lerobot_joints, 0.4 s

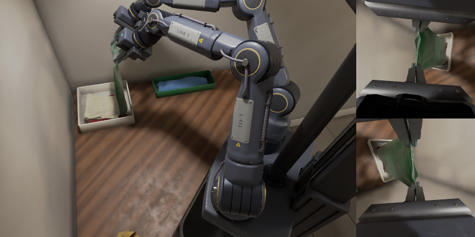R joints 7 42 39 63 -34 51 -108, 679 -74 328, 53 42 -74, 53 52 67, 2. L joints -70 54 -61 73 -5 47 -24, 607 3 327, 67 23 -71, -53 -52 -67, 2. Torso joints 461. Base. Camera 98 520 889, 28 -55 -78, -87 -50 4
{"right_j1.pos": 6.5, "right_j2.pos": 41.8, "right_j3.pos": 38.8, "right_j4.pos": 62.5, "right_j5.pos": -33.9, "right_j6.pos": 51.2, "right_j7.pos": -107.5, "right_grip.pos": 2, "left_j1.pos": -69.6, "left_j2.pos": 53.9, "left_j3.pos": -60.9, "left_j4.pos": 73.3, "left_j5.pos": -5.3, "left_j6.pos": 46.9, "left_j7.pos": -23.9, "left_grip.pos": 2, "t1.pos": 460.7, "forward.pos": 0.0, "left.pos": 0.0, "turn_left.pos": 0.0}

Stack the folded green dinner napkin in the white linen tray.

{"right_j1.pos": 5.3, "right_j2.pos": 44.6, "right_j3.pos": 37.6, "right_j4.pos": 61.4, "right_j5.pos": -35.0, "right_j6.pos": 49.3, "right_j7.pos": -107.1, "right_grip.pos": 3, "left_j1.pos": -67.8, "left_j2.pos": 54.6, "left_j3.pos": -60.2, "left_j4.pos": 75.0, "left_j5.pos": -5.2, "left_j6.pos": 43.5, "left_j7.pos": -24.0, "left_grip.pos": 3, "t1.pos": 460.7, "forward.pos": 0.0, "left.pos": 0.0, "turn_left.pos": 0.0}
